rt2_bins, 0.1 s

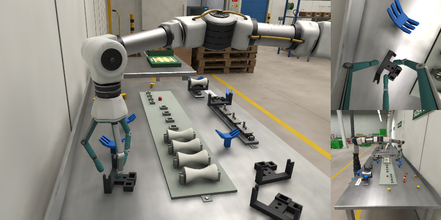R 700 -425 39, -1 0 -100, -81 59 0, 50, tips 0 -32 199, 27 16 199, -27 15 199. Base. Camera 927 134 438, -53 -76 -37, -83 56 2

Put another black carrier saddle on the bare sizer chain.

0 128 128 125 128 128 128 182 128 128 128 128 128 128 128 128 128 128 128 128
